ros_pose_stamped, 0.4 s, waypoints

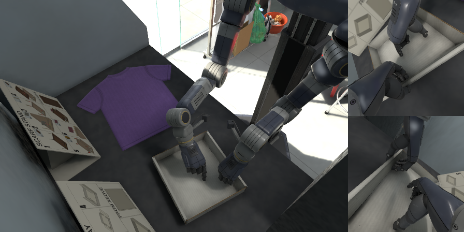R 526 54 773, 1 1 -100, 21 98 1, 72, tips 15 -13 122, 15 103 124, 6 44 75, -10 40 66, -21 39 60. L 439 158 788, -33 8 -94, -92 20 34, 17, tips 15 -38 123, 21 -69 125, 4 -71 125, -12 -68 121, -27 -69 109. Base. Camera 841 357 1738, -34 -47 -82, -77 64 -4
right_pose: {position: {x: 0.5255, y: 0.0541, z: 0.7730}, orientation: {x: 0.107, y: 0.994, z: 0.004, w: 0.003}}
right_gripper: {position: 0.0717}
right_thumb: {thumb_x: 0.0148, thumb_y: -0.0132, thumb_z: 0.1220}
right_index: {index_x: 0.0150, index_y: 0.1030, index_z: 0.1245}
right_middle: {middle_x: 0.0059, middle_y: 0.0441, middle_z: 0.0749}
right_ring: {ring_x: -0.0100, ring_y: 0.0401, ring_z: 0.0664}
right_little: {little_x: -0.0214, little_y: 0.0389, little_z: 0.0596}
left_pose: {position: {x: 0.4387, y: 0.1576, z: 0.7884}, orientation: {x: 0.617, y: -0.768, z: -0.136, w: 0.106}}
left_gripper: {position: 0.0170}
left_thumb: {thumb_x: 0.0155, thumb_y: -0.0381, thumb_z: 0.1228}
left_index: {index_x: 0.0211, index_y: -0.0690, index_z: 0.1247}
left_middle: {middle_x: 0.0037, middle_y: -0.0711, middle_z: 0.1245}
left_ring: {ring_x: -0.0120, ring_y: -0.0677, ring_z: 0.1209}
left_little: {little_x: -0.0270, little_y: -0.0694, little_z: 0.1095}
base: {forward: 0.0000, left: 0.0000, turn_left: 0.000}

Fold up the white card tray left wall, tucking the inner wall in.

right_pose: {position: {x: 0.5241, y: 0.0522, z: 0.7619}, orientation: {x: 0.105, y: 0.994, z: 0.000, w: 0.000}}
right_gripper: {position: 0.0567}
right_thumb: {thumb_x: 0.0126, thumb_y: -0.0073, thumb_z: 0.1231}
right_index: {index_x: 0.0158, index_y: 0.0910, index_z: 0.1271}
right_middle: {middle_x: 0.0060, middle_y: 0.0441, middle_z: 0.0749}
right_ring: {ring_x: -0.0101, ring_y: 0.0401, ring_z: 0.0657}
right_little: {little_x: -0.0215, little_y: 0.0392, little_z: 0.0594}
left_pose: {position: {x: 0.4379, y: 0.1584, z: 0.7893}, orientation: {x: 0.618, y: -0.766, z: -0.138, w: 0.109}}
left_gripper: {position: 0.0013}
left_thumb: {thumb_x: 0.0193, thumb_y: -0.0667, thumb_z: 0.1080}
left_index: {index_x: 0.0205, index_y: -0.0527, index_z: 0.1198}
left_middle: {middle_x: 0.0038, middle_y: -0.0626, middle_z: 0.1219}
left_ring: {ring_x: -0.0116, ring_y: -0.0640, ring_z: 0.1200}
left_little: {little_x: -0.0271, little_y: -0.0694, little_z: 0.1094}
base: {forward: 0.0001, left: 0.0000, turn_left: 0.000}
